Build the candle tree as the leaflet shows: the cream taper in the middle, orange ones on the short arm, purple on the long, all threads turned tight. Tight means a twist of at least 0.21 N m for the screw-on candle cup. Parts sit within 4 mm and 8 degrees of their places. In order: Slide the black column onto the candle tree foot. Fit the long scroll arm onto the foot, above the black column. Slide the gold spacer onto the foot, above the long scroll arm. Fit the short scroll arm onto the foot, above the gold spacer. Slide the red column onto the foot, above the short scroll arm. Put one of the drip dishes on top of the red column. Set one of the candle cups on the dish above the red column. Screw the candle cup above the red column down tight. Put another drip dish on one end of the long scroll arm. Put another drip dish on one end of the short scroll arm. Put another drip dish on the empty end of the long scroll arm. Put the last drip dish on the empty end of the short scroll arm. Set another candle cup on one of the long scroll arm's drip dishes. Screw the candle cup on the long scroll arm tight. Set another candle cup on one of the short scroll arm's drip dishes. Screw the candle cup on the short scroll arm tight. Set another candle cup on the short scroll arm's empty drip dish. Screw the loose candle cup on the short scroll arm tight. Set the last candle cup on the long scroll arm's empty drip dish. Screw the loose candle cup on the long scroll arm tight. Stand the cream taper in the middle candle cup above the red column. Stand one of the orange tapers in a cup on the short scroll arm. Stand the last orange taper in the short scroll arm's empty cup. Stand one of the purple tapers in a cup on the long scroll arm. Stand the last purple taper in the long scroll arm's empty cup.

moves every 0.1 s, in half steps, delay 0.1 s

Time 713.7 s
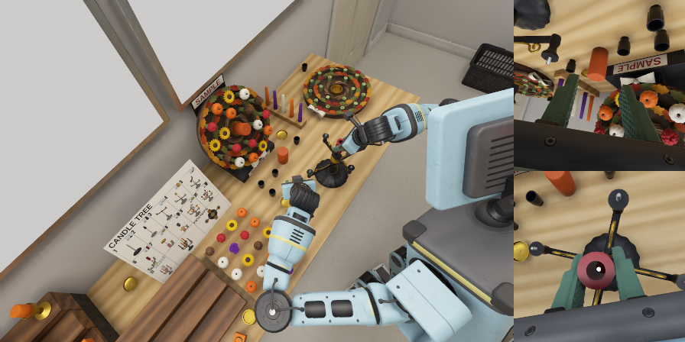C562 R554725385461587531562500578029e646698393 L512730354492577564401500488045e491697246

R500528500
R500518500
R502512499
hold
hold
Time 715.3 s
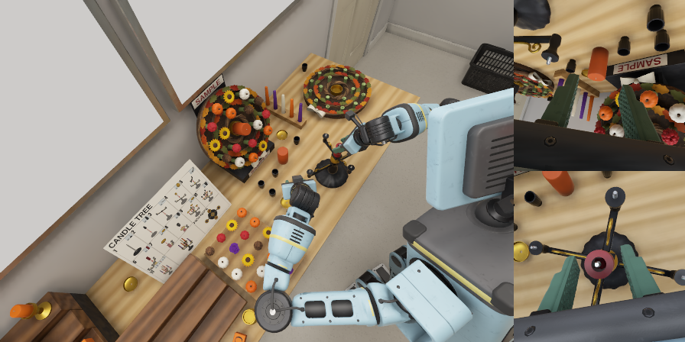C562 R555721385462587532565500576047e646698394 L512730354492577564401500488045e491697246

R492460540497518499503
R515492550497522499500
R543526561499526498504
R563552563499528498500
R576570563497528497500
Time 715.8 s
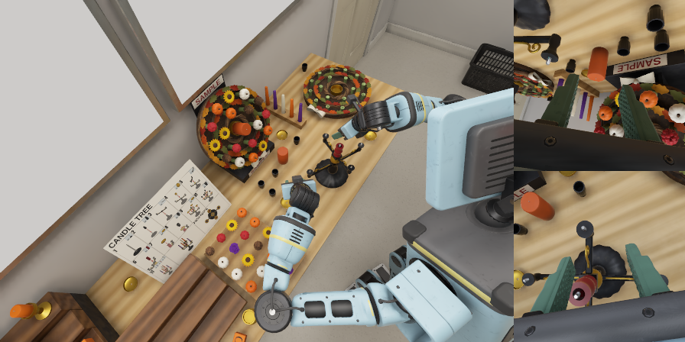C562 R559718398471588538579500561057e646693394 L512730354492577564401500488045e491697246

R579576559497526497500
R578578558497524499505
R579578555497524499500
R579578555499524498503
R579578555499524498500
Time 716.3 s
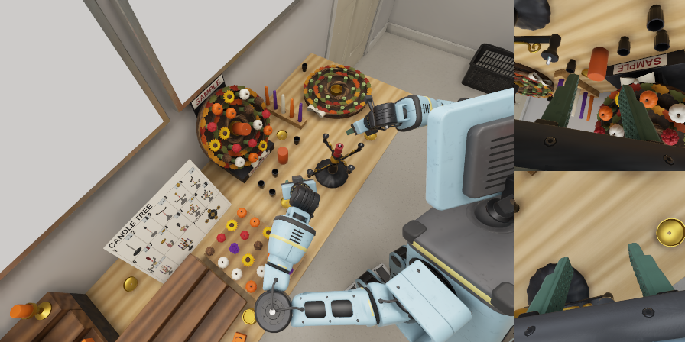C562 R581740415482589541592500540065e665705399 L512730354492577564401500488045e491697246

R579578555497524499500
R579576555497524499500
R573572551497524499505
R564564544497520499500
R549548532497514499500e533510496
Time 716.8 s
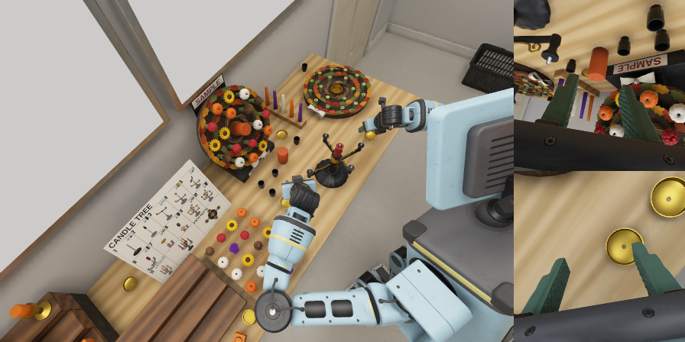C562 R602760429492591542598500518070e682715399 L512730354492577564401500488045e491697246

R532530522500510500500e520502496
R518516512500506500500
hold
hold
hold
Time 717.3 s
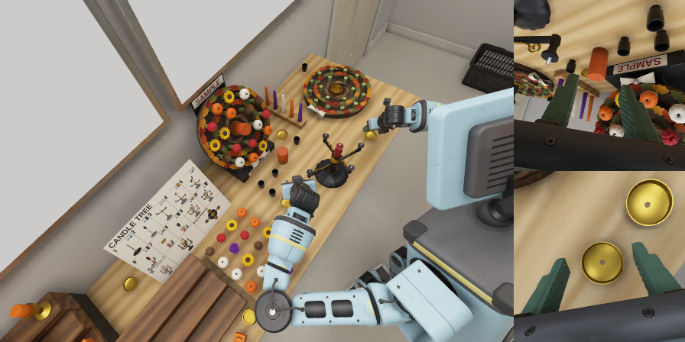C562 R609767434495591541599500512070e687716398 L512730354492577564401500488045e492696246

hold
hold
hold
R498500501
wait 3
R499512496
R500528494503502501500
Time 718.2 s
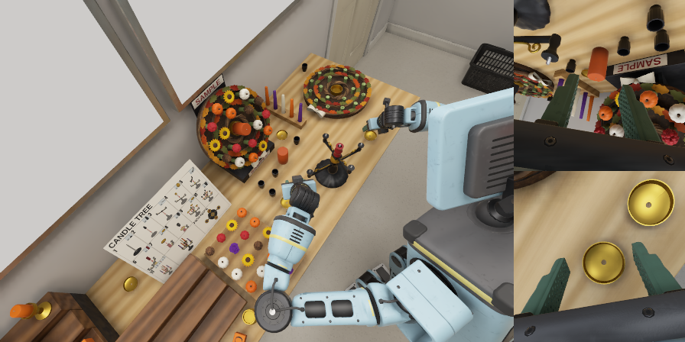C562 R608767434495591542599500512070e687717398 L512730354492577564401500488045e492696246

R500542494
R499546498500500500500
R500538500
R500524500
R499512498
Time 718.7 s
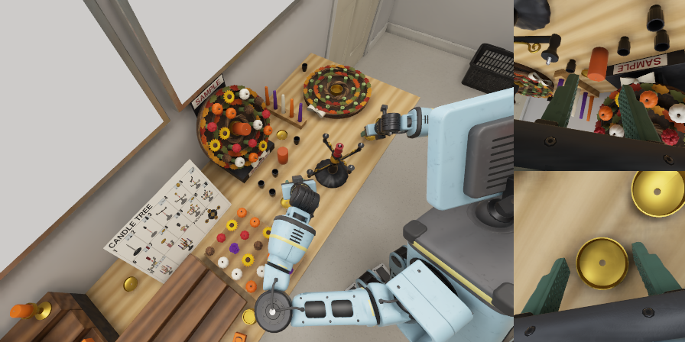C562 R608776433495591542599500512070e687721396 L512730354492577564401500488045e492696246

hold
R500500500
R500500500500500500460
R500500500500500500460
R500500500500500500460
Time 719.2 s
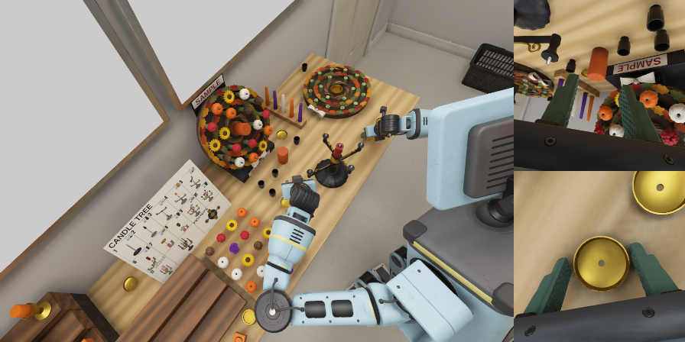C562 R608778433495591542599500512059e687722396 L512730354492577564401500488045e492696246

R500500500500500500490
R500500500500500500490
R500500500500500500490
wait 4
R500480500
R497458497500498500500
R486428486500490500500
R478404472500484500500
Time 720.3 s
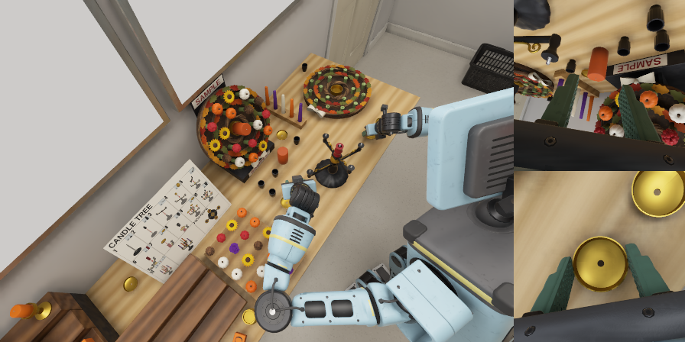C562 R608773432495591542599500512057e687720397 L512730354492577564401500488045e492696246

R471392464500480500500
R464394458500478500500e480452514
R456398448500476500500
R452404442498476501500
R445408436498476501500
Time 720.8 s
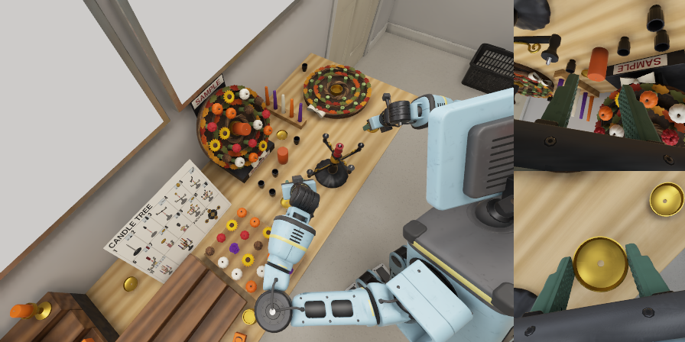C562 R599746422487590541595500531057e683708400 L512730354492577564401500488045e491696246

R443414432499476498500
R440420429500476500500
R440424429500478500500e443436496
R447432435500480500500e448428494
R455442445500484500500e460432492
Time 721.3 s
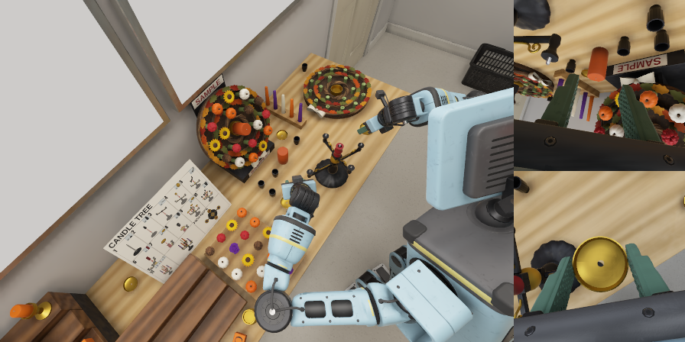C562 R583722403478591537586500551057e667695400 L512730354492577564401500488045e491696246

R468462461498488501500e471456492
R481474479498492501500e483478494
R492490490e495492498
hold
hold
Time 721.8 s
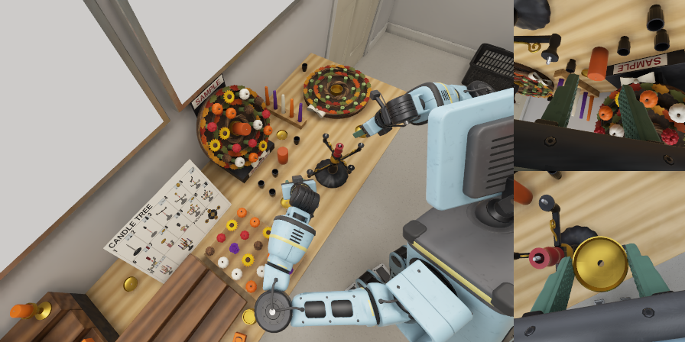C562 R576712393475591534580500560057e660685399 L512730354492577564401500488045e491696246

hold
R488502496
R472504489
R449506479
R431508471
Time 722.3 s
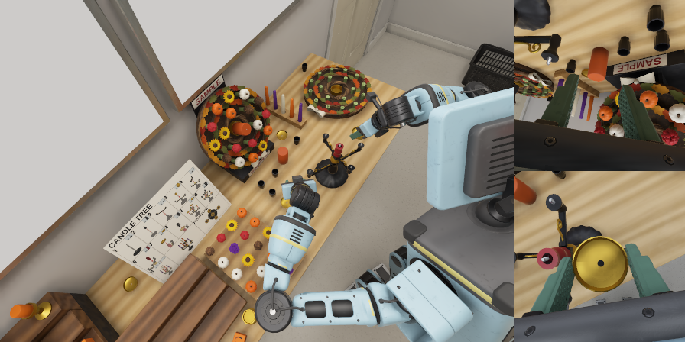C562 R572713392475591533580500560057e657685398 L512730354492577564401500488045e492696246

R431512471
R441512476503500501500
R459510484
R477508490
hold
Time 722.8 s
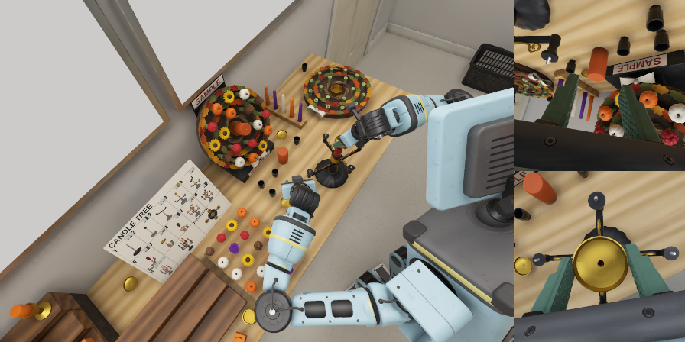C562 R556716385475590534580500560057e642684391 L512730354492577564401500488045e491696246

R498502501
hold
R500500500
hold
R499500498
R499502498
R499506498
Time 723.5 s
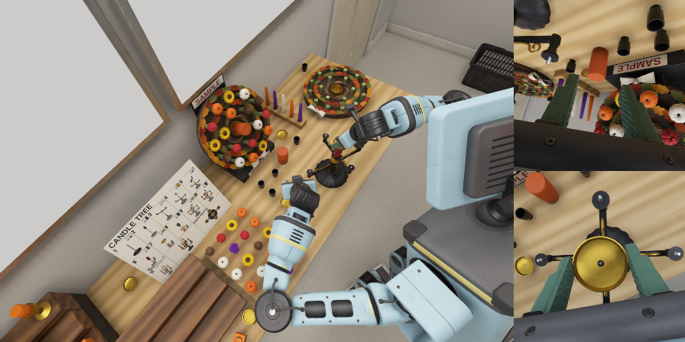C562 R556716385475590534580500560057e641685391 L512730354492577564401500488045e491696246

R499510498
R500512500
R500512500
R500510500
R500508500
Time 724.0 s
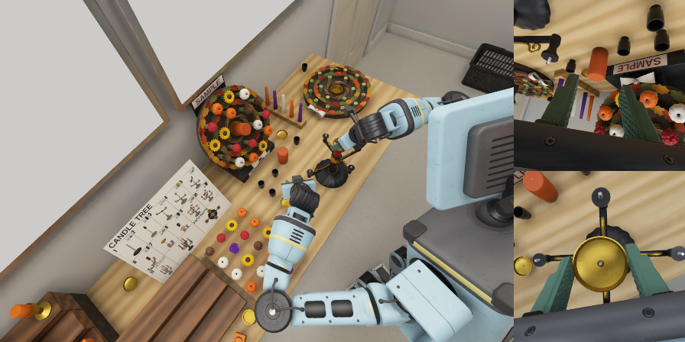C562 R555719385474590534580500560057e641686391 L512730354492577564401500488045e491696246

R500506500
hold
hold
R500500500500500500513
hold
hold
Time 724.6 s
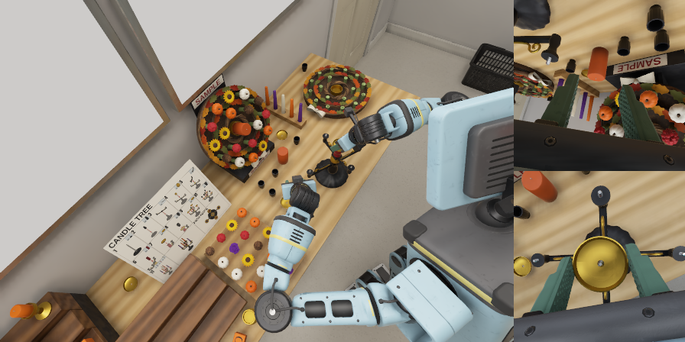C562 R555720385475590534580500560059e641687391 L512730354492577564401500488045e491696246

hold
R500498500 L498502501500498500500
R505484496 L493510503494490500500
R512470491 L482524505486480497500
R528468494 L467542509476462492500
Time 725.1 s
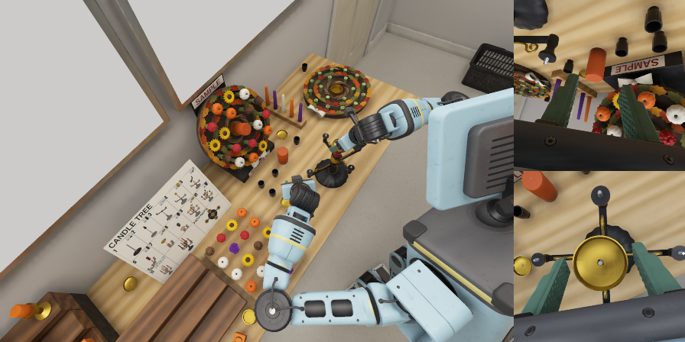C562 R556719384475590534580500560070e641686391 L511731354490578562401500485045e491697247

R546476502500498500500 L453562512466446490500
R573488521500494500500 L448570516462438485500
R594500537497492499500 L450572515462436478500
R598516552497492499500 L452572514464436473500
R591532563500492500500 L456568513469436471500e521514576
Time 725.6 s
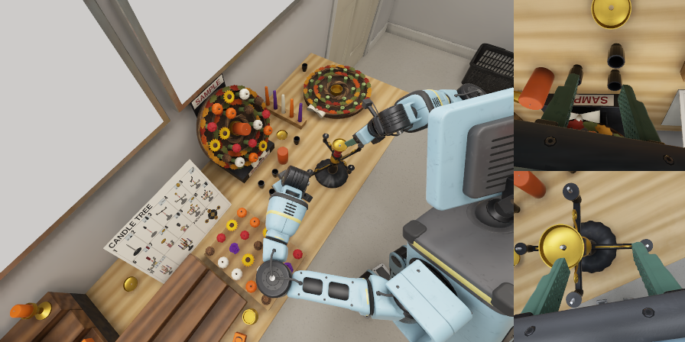C562 R574714389473590533577500563070e661687399 L498749358482596523424501435045e494702272

R581542571500492500500 L462558513476444473500
R573550577499492498500 L468546512484454476500
R565556580499492498500 L479534508489468483500
R560558582500492500500 L487520505495482491500
R559558584500492500500e581524492 L494508502499492496500
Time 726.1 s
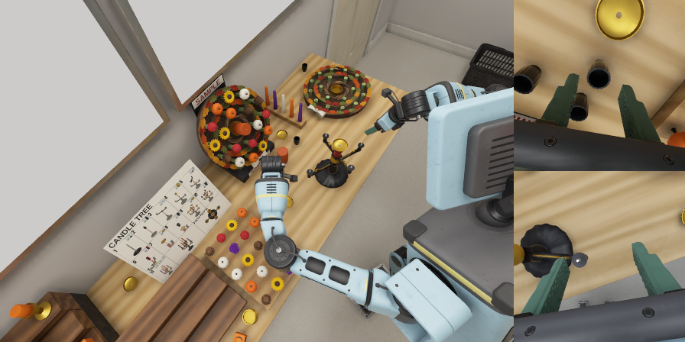C562 R593726408471591531573500569070e683695402 L490762361498600501457500410045e499705283

R557560585500492500500 L498502501
R557560585500492500500
R557562585500492500500
R556560583501492502500
R555560581501492502500
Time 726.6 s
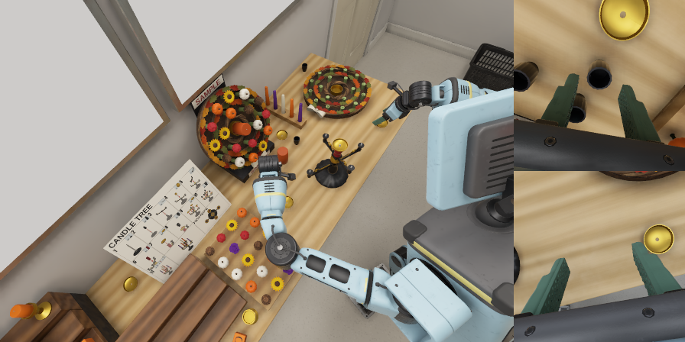C562 R609742431469591528567500574070e701702399 L489763361500600500460500408045e499705284

R550552573500494500500
R541544561500496500500
R527530543502496499500
R516518526
R507506512
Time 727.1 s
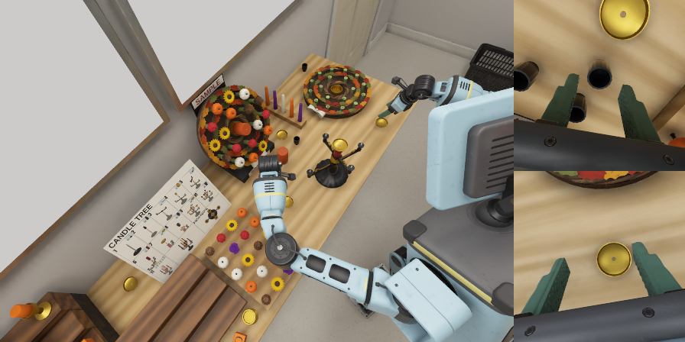C562 R621756450467591526562500578070e707706397 L489763361500600500460500408045e499705284

hold
hold
hold
L500512500
L500526500
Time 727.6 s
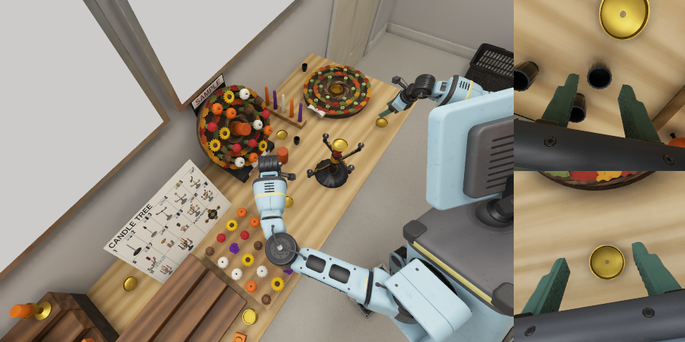C562 R622756451467591526562500578070e707707397 L489763361500600500460500408045e499705284

L500540500
L500544500
L502534499
L502522499
L500512500
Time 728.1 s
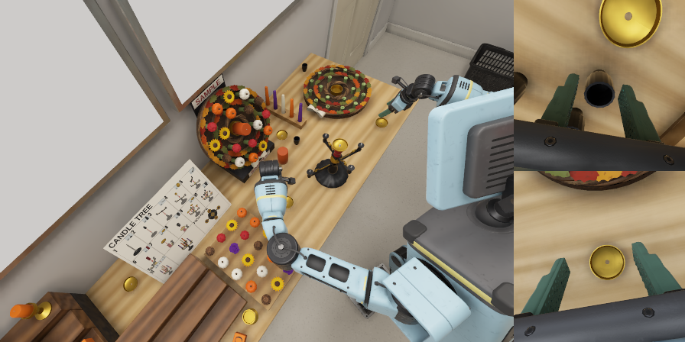C562 R622756451467591526562500578070e707707397 L490772361500600500460500408045e500709285

hold
hold
L500498500500500500460
L500498500500500500460
L500500500500500500465
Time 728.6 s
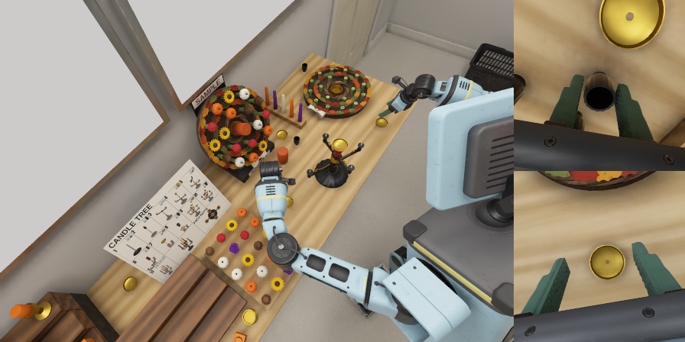C562 R622756451467591526562500578070e707707397 L490773361500600500460500408030e500710285

hold
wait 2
L500484500
L503464503500498500500
L519444516500490500500
L537434529500484500500
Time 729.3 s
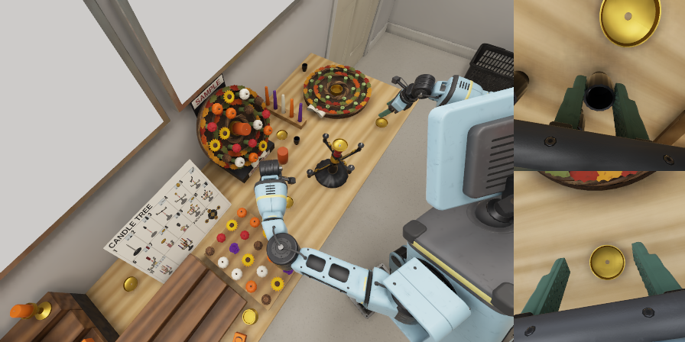C562 R622756451467591526562500578070e707707397 L490770361500600500461500408030e500709285

L550424541500480500500
L559418546500476500500
L562416549500476500500
L563414551500474500500
L563416551500474500500
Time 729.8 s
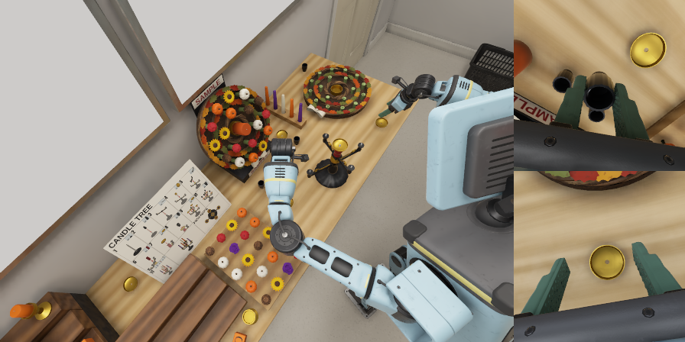C562 R622756451467591526562500578070e707707397 L503749372500600500480500402030e504700295

L564416548500474500500
L563418546500474500500
L567418545500474500500
L574422542500474500500
L581428537500472500500e555444543
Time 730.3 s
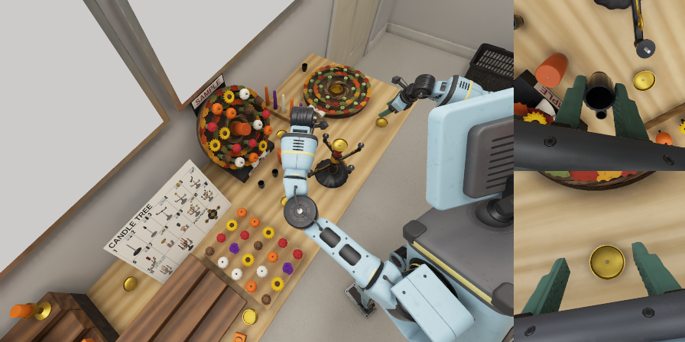C562 R622756451467591526562500578070e707707397 L521726385500600500505500400030e515688310

L591438529500472500500e552444535
Re501494502 L595448519501472502500e546446525
L591468508500474500500e534466515
L577478500502480499500e524478512
L554494494500486500500
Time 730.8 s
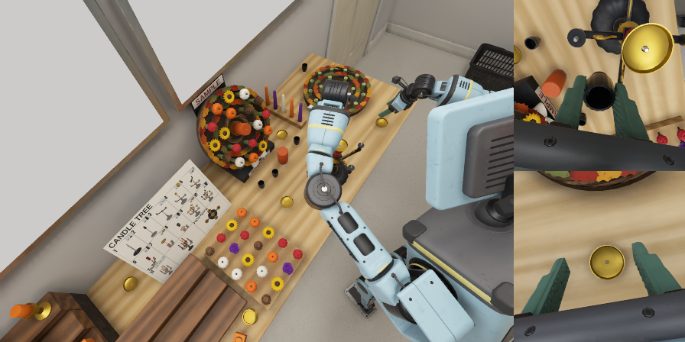C562 R622756451467591527562500578070e707706397 L546710392500600500531500405030e528675319

L533494496500492500500
L514506497
R500500500
hold
hold
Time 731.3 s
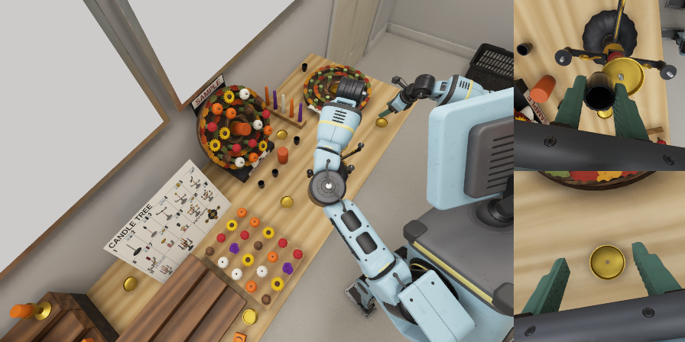C562 R622756451467591526562500578070e707705397 L554709391500600500537500407030e531674320

L500500500
hold
L503502492
L507504484e484496487
L510506477e478486483
L513508472
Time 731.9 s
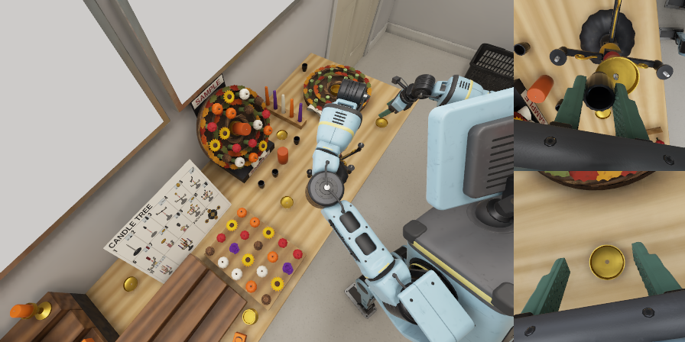C562 R622757451467591526562500578070e707706397 L556710388500600500537500407030e528673318

L512508476
L508508486499500498500
L502504495
hold
hold
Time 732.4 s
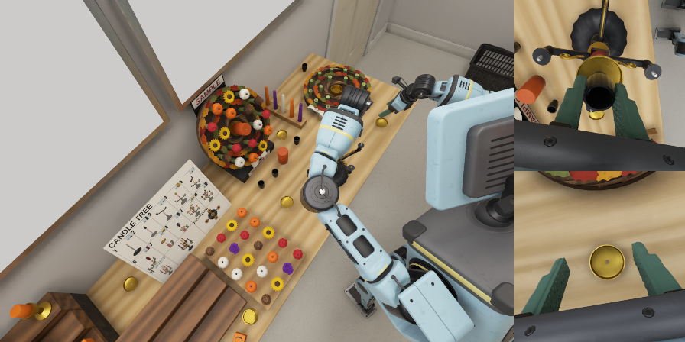C562 R622757451467591526562500578070e707706397 L557712384500600500537500407030e525673316

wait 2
L501502502
L501506502
L500510500
L500510500
L500512500
L500500500
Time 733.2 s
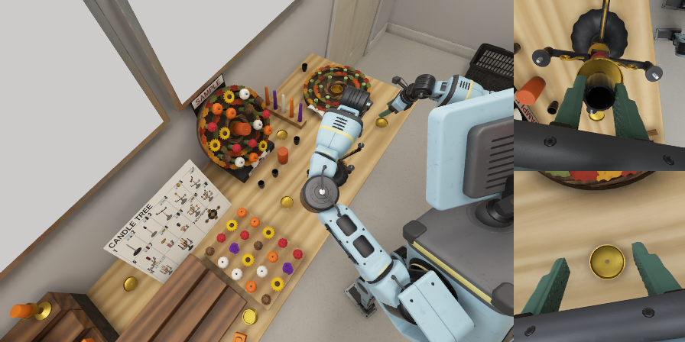C562 R622756451467591526562500578070e707706397 L558713385500600500537500407030e525674316

hold
hold
hold
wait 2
L498496501
L498492501
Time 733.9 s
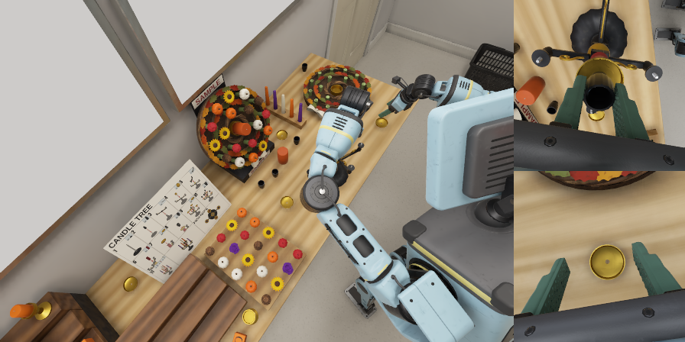C562 R622757451467591526562500578070e707706397 L558713385500600500537500407030e525674316

hold
hold
hold
hold
L501502497
L501506497
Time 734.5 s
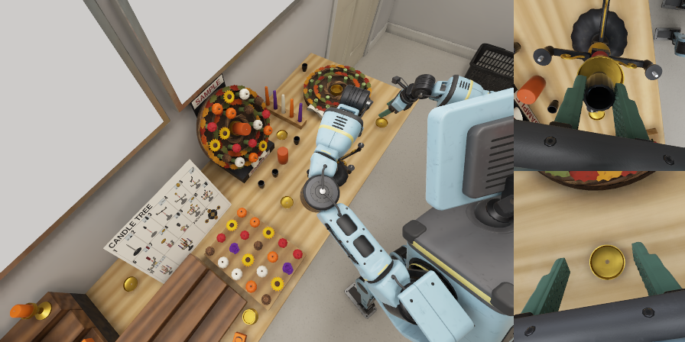C562 R622757451467591526562500578070e707706397 L557712385500600500537500407030e525673316

L500510500
L500510500
L500510500
L500508500
hold
